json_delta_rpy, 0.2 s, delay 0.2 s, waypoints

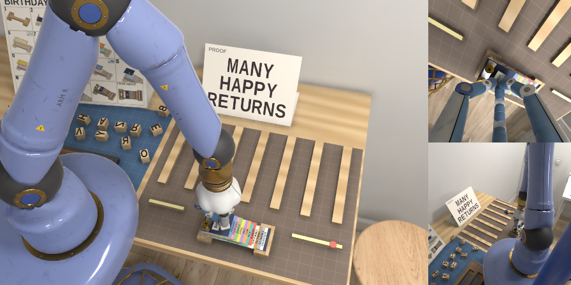R 284 -213 67, -1 0 -100, 34 -94 0, 3, tips 0 -15 147, 7 4 146, -6 3 147. Base. Camera -47 -514 896, 46 42 -78, 60 -80 -7

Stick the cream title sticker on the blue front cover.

{"arm": {"position": {"x": 0.0, "y": 0.0, "z": -12.0}, "rotation": {"roll": 0.0, "pitch": -0.2, "yaw": -0.4}, "grip": 0.00, "thumb": {"thumb_x": 0.0, "thumb_y": 4.7, "thumb_z": -2.4}, "index": {"index_x": -6.7, "index_y": -3.4, "index_z": -4.2}, "middle": {"middle_x": 7.8, "middle_y": -4.8, "middle_z": -4.8}}, "base": {"forward": -0.1, "left": 0.3, "turn_left": 0.0}}
